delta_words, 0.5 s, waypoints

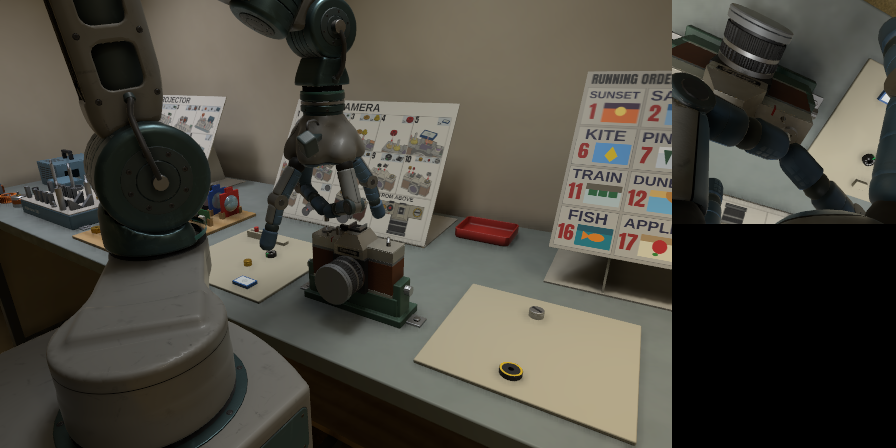R -18 221 595, 0 100 0, -58 0 82, 0, tips 0 -9 128, 97 0 156, 0 9 128, -97 0 156. Base. Camera 350, -1 35 94, 100 3 0

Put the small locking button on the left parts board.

R left 43 up 3 away 32 cw 5t500502499i509500495m500498498r491500496 B500500500
